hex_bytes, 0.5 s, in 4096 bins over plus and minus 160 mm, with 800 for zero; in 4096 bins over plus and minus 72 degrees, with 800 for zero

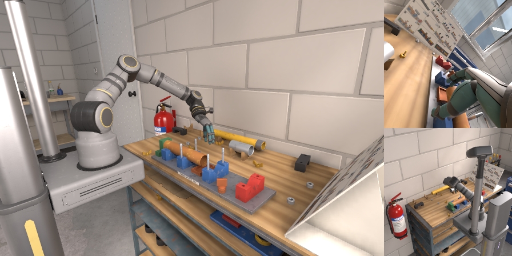R 60 295 810, 9 97 -22, 26 -24 -94, 63, tips 13 2 104, 17 77 105, 4 77 105. Base. Camera 411, -1 28 96, 100 4 0

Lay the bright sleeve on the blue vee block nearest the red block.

A578CF8477DF8C54D1363800800800800800800800800800800800800
